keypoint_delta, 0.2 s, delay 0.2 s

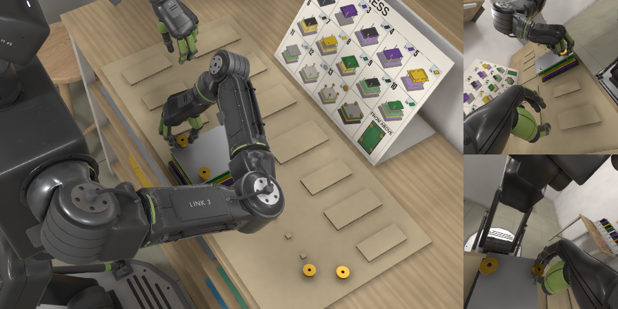R -112 1093 824, 0 100 -1, -99 -1 -11, 17, tips 16 32 124, 24 65 125, 7 63 125, -10 43 56, -22 42 51. L -135 1063 1060, 1 100 0, -72 1 70, 30, tips 15 -25 125, 24 -69 126, 6 -70 126, -10 -40 66, -21 -39 60. Base. Camera 1191, 0 81 58, 100 0 0

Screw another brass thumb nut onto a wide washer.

R499503497483500486520500518t503526490i498486495m499487494r500500500l500500500 L500500500504500496497500503t500499499i500500500m500500500l500500500 B500500500
